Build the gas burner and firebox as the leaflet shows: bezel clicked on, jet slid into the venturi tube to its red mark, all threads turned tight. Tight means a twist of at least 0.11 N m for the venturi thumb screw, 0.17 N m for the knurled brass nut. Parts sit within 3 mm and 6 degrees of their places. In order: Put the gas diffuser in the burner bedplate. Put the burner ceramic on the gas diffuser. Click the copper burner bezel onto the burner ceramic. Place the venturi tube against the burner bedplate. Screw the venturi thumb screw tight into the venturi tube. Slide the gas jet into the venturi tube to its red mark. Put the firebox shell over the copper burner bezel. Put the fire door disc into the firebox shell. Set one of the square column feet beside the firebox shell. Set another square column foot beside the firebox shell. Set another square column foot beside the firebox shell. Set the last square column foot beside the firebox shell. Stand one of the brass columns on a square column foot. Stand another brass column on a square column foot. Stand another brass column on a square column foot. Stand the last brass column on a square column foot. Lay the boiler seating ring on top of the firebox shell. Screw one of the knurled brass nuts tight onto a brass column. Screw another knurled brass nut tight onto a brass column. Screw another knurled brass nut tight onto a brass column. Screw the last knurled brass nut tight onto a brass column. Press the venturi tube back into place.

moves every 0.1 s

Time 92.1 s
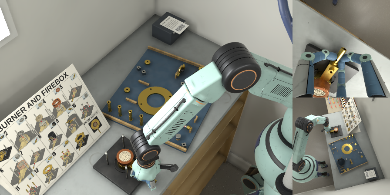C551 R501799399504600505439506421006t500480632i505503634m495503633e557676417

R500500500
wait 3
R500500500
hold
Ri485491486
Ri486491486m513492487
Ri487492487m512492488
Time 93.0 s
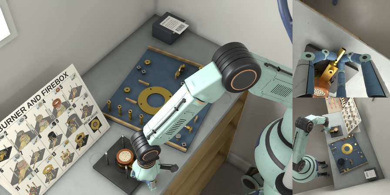C551 R501799399503600505439506421006t500480632i505503634m495503633e557675417

R500500501t500505498i495496495m505496495
R499500502t500499500i503500500m498500500
Rt500497500i505501500m495501500
Rt500496499i506501500m493502500
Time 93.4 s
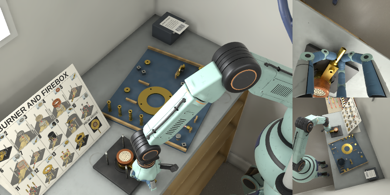C551 R501799399503600505439506421010t500478633i508504634m494505633e557676417

Rt500490499i517508499m481508500
Rt500492500i517509499m481508500
Rt500498501i510507499m483507500
Rt500506501i502502500
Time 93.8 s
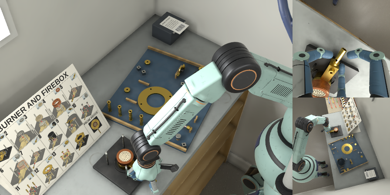C551 R501799399504600505439506421037t500470632i523512633m480512632e557676417

Rt500507500i498500500
hold
Ri498500500m494501501
Rt500501500
Rm494500501
Ri499500500m495500501
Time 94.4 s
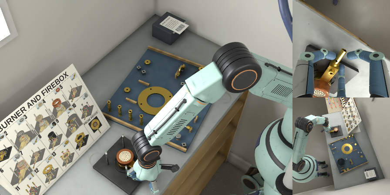C551 R501799399503600505440506420032t500477632i521512633m479513632e557675417

R497499501501500502500m495500502
R498499502503500505500
R499498502505501506500m496500502
R500497502505501507500
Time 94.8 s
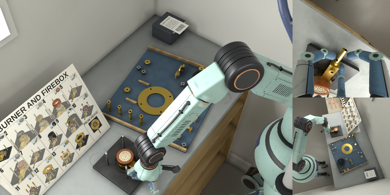C551 R501799400498600509440506420033t500477632i520512633m478513633e558674416

R501495501503501505500m498499500
R501491500501500502500m500498499
R502484499m502497499
R504475497m503497499
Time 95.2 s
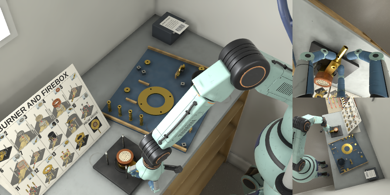C551 R501795400492599513439505421034t500477632i520512633m476514634e561670415

R504477497m503497499
Rm503499499
R500499500
hold
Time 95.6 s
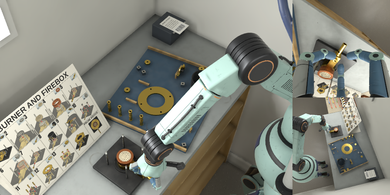C551 R502789399492599512439505421031t500477632i520512633m479511633e564667416

Rm501501500
R501495500
R500487500t500498500i501501500m499501500
R500475500
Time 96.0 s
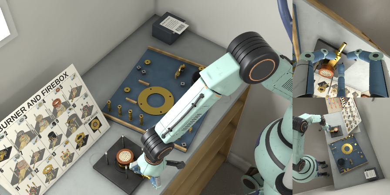C551 R502786399492599513439505421031t500477632i520512633m480512633e565665416

R500464500
R508464513499505500500i501500500
R520473533497511500500
R529484547496515499500
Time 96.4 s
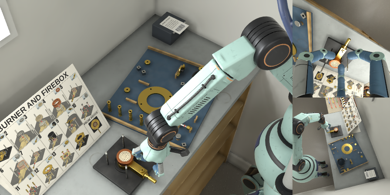C551 R506772406493599511433503426034t500475632i522513633m479512633e575656422

R532493552495517498500
R532500554495518498500
R532505553495518498500
R530514549495518497500
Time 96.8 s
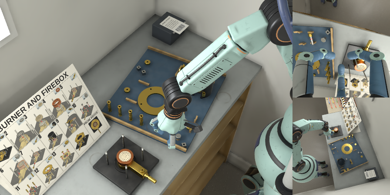C551 R521771429497600504416499446034t500475632i522512633m479512633e585649435

R526523541496515497500
R518529529498510498500
R510530517500506499500
R504525508
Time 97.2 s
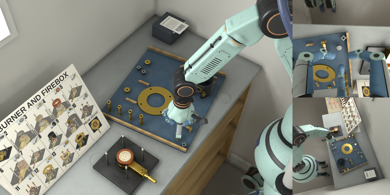C551 R529783442500600500408500461034t500475632i522512633m479512633e582651441

R502518503
R501510501500500500500
hold
hold
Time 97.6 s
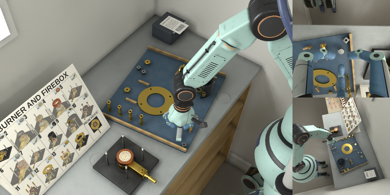C551 R530788443500600500408500462034t500475632i522512633m479512633e578654442

hold
hold
R500507500
R500515501
R500521501
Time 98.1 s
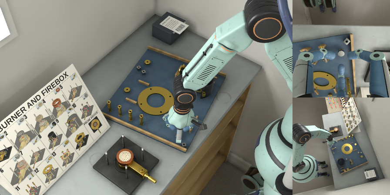C551 R530792443500600500408500462034t500475632i522512633m479512633e576655442

R500522500
R500518500
R500511500
R500505500
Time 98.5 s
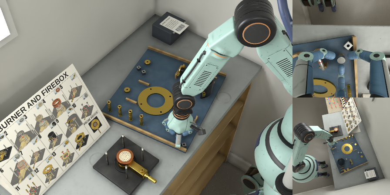C551 R530799443500600500408500462034t500475632i522512633m479512633e570660443

hold
hold
Rt500505500i496498500m505498500
hold
Rt500505500i496498500m505497500
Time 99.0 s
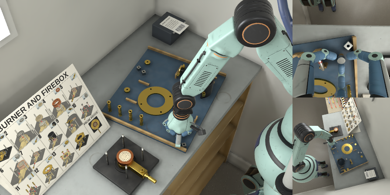C551 R530799443500600500408500462026t500479632i519511633m482511633e570660443

Rt500503500i496497500m504497500
Rt500503500i496497500m504497500
Rt500503500i496497500m505497500
Rt500504500i495498500m505497500
Rt500499500i499500499m501499499
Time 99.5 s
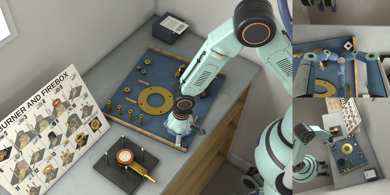C551 R530799443500600500408500462017t500483633i515508633m486508634e570660443

Rt500501499i497499498m503498497
Rt500503497i494497495m506497495
Rt500505497i492496495m508496495
hold
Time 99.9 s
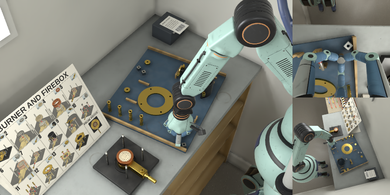C551 R530799443500600500408500462016t500483632i514508632m487507632e570660443

Rt500503498i495497497m506497496
Rt500502499i496498498m505498497
hold
R501500500
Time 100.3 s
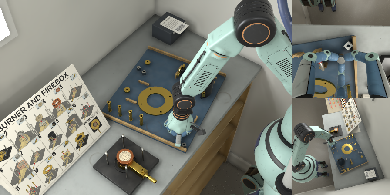C551 R530799443500600500408500462016t500483632i514508632m487507632e570660443

hold
R500499500
R500497500
R500495500
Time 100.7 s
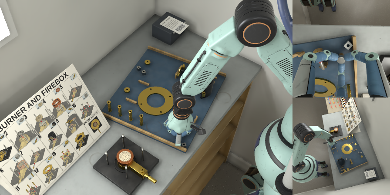C551 R530799443500600500408500462016t500483632i514508632m487507632e570660443

R500492500
R500489500
R500486500
R500479499500498500500
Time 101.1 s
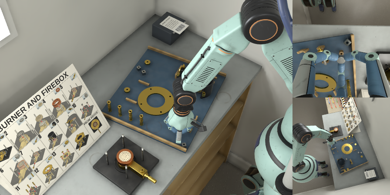C551 R530793443500600500408500461016t500483632i514508632m487507632e574657443

R499470498500495500500
R494461493500492500500
R486456486500488499500
R478460476500485499500t500504498i494497497m506497497
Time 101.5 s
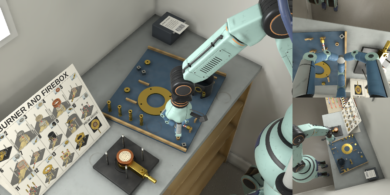C551 R526776439500600500415500448016t500483632i514508632m487507632e584650440

R470471467500484499500t500504497i494496496m506496496
R463481460500483500500m507496496
R461492458500482500500i493496496
R461500457499483500500
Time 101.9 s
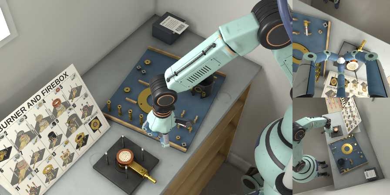C551 R510769421501600500431501427015t500483632i514507632m487507632e579653433

R461504457499484500500
R466511463500486500500
R474521471500490501500
R485528483499494501500
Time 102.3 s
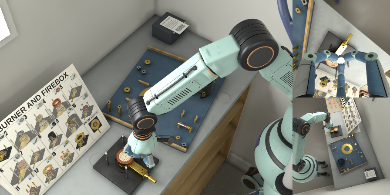C551 R497773407501600501445501417015t500483632i514507632m487507632e566663425

R494529494
R499524500
R501517501i494497497m505497497
R500510500t500503499i495498497
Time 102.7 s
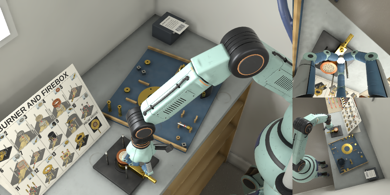C551 R496784406501600500447500415015t500483632i514507632m487507632e561668423

Rm504498498
hold
Rt500503498
hold
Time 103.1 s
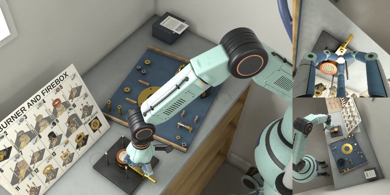C551 R496785406501600500447500415016t500483632i514507632m487507633e561669423

hold
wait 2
R501501500
R501502499
R501503498
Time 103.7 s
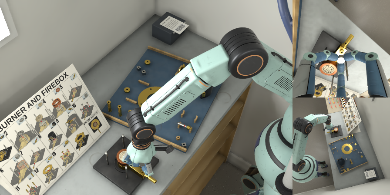C551 R496785406501600500447500415016t500483632i514507632m487507633e561669423

R500504498
R500505499
R500505500
R501505500
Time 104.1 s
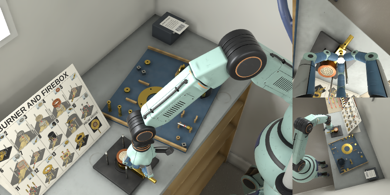C551 R496787405501600500447500415016t500483632i514507632m487507633e560670423

R501506500
R500506500
R500506500
R500505500
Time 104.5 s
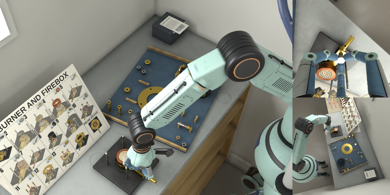C551 R496790405501600500447500415016t500483632i514507632m487507633e559671423

R500505500
R500505500
hold
R500500500m505497497
Ri495497496m506497496
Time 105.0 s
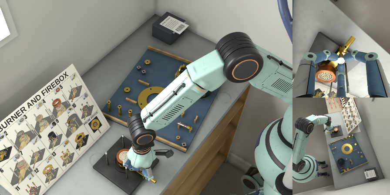C551 R496791405501600500447500415016t500483632i514507632m487507632e558672422

hold
Ri495497497
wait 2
R500500500500502500500i496498498m504498498
R500500500500507500500t500504498i494497496m506496496
R500500500500524500500i493496496m507496496
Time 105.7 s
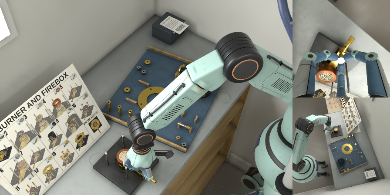C551 R496791405501600500443500418016t500483632i514507632m487507632e558672422

R500500500500543500500
R500500500500551500500t500505497i493496495m507496495
R500500500500552500500t500506497i492496495m508495494
R500500499500554500500i491496494m509494494
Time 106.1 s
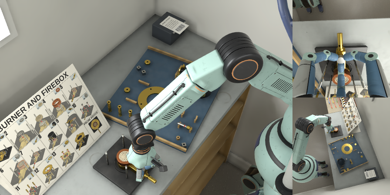C551 R496792405501600500403501476015t500483632i514506632m487507632e558672422

R500500499500550500500t500505497i493496495m507496495
R500500499500530500500t500502499i498499499m503499499
R500500499500504500500t500499500i501500500m499501500
R500500499500477501500t500498500i502501500
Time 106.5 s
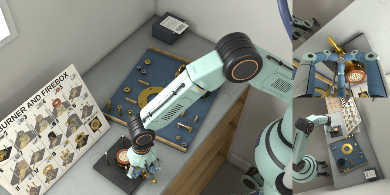C551 R496792405501600500402501522016t500483632i514507632m486507633e558672422

R500500499500456500500
R500500500500449500500
R500501500500448500500
R500500500500447500500
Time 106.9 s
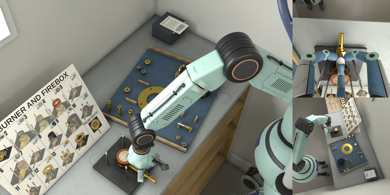C551 R496792405500600500413500450019t500481632i515507632m485508633e558672422

R500500500500450500500t500501501i500501501
R500500500500470500500t500503499i496499498m505498497
R500500500500496500500t500506497i492497495m509496494
R500500500500523500500t500506496i491495494m509495494
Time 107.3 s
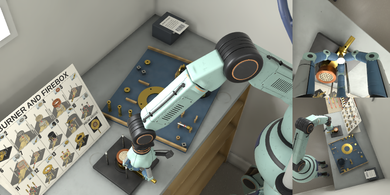C551 R496792405501600500443500418016t500483632i514508631m487507632e558672422

R500500500500543500500i493496495
R500499500500551500500i492496495
R500499500500553500500t500506497m509495494
R500499499500554500500
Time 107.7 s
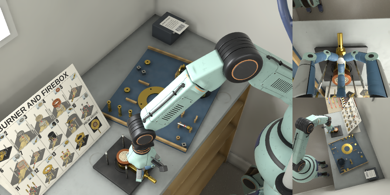C551 R496792405501600500403501475015t500483631i513507631m487507631e558672422

R501499499500551500500t500505498i494497497m507496496
R500499499500530500500t500502499i498499499m502498499
R500499499500503500500t500499500i501500500m499500500
R500500499500477500500
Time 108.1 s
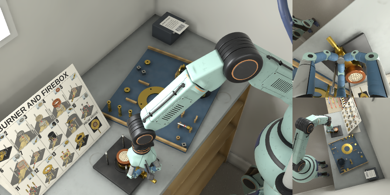C551 R496792405501600500402501521016t500483632i514507632m486507632e558672422

R500500499500457500500
R500500500500448500500t500500499
R500500500500447500500m502500499
R500500500500446500500
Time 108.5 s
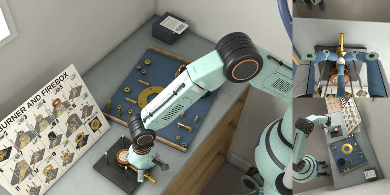C551 R496792405501600500414500450018t500482631i514508631m485508632e558672422

R500500500500450500500t500501500i499500500
R500500500500470500500t500504499i495498498m505497497
R500500500500497500500t500507497i491495495m509495495
R500500500500524500500i492495495
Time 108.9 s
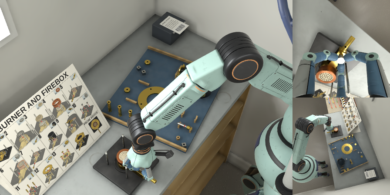C551 R496792405501600500443500418016t500483631i513508631m487507631e558672423

R500500500500543500500t500504498i494496496m506497497
R500500500500550500500m506497496
R500500500500553500500t500505497i493496495m507496495
R500500499500554500500t500506496i492495494m508495494
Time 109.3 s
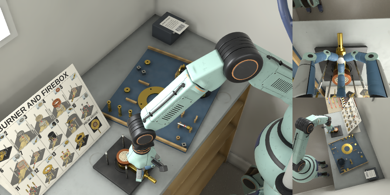C551 R496792405500600500403500476015t500483631i513507631m487507632e558672422

R500500499500551500500t500507496i491495494
R500500499500531500500i492495494
R500500499500510500500
hold
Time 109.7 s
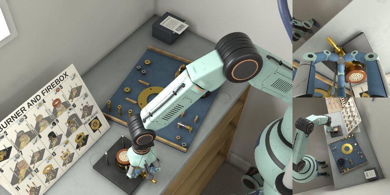C551 R496792405501600500403501524015t500483631i513507631m487507631e558672422

hold
R500500499500498500500t500505497i494496496m507496496
R500500499500492500500t500502499i498498499m502499499
R500500499500474500500t500499500i501500500m499500500
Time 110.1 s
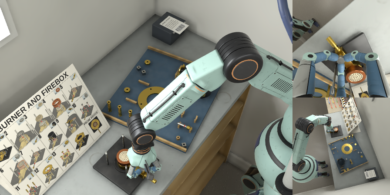C551 R496792405501600500402501520015t500483631i513508631m486507632e558672422

R500500499500456500500i501500500m499501500
R500500499500449500500
R500500500500448500500
R500500500500447500500
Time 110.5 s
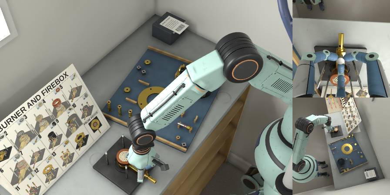C551 R496792405501600500409500459018t500482632i514508631m485508632e558672422

R500500500500450500500t500500501i501500501
R500500500500470500500t500503499i497498498m504498498
R500500500500496500500t500507497i493496495m508496495
R500500500500523500500t500507496i492495495m509496495
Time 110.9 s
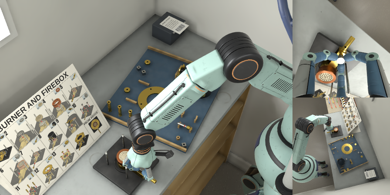C551 R496792405501600499445500417017t500482632i514508631m486508632e558672422

R500500500500543500500
R500499500500552500500t500506496i492496495m507495495
R500499500500553500500t500507496i491495494m508494494
R500500500500553500500
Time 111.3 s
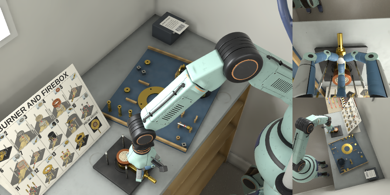C551 R496792405501600500403500476015t500484632i513507631m487508631e558672422

R500499499500550500500t500505497i493496496m506496496
R500499499500530500500t500502499i498499499m502499499
R500500499500504500500t500499500i501501500m499501500
R500500499500477500500t500499500
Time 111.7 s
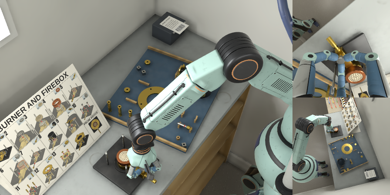C551 R496792405501600500402501522016t500483632i513508631m486508632e558672422

R500500500500457500500
R500500500500448500500
R500500500500447500500
R500500500500447500500
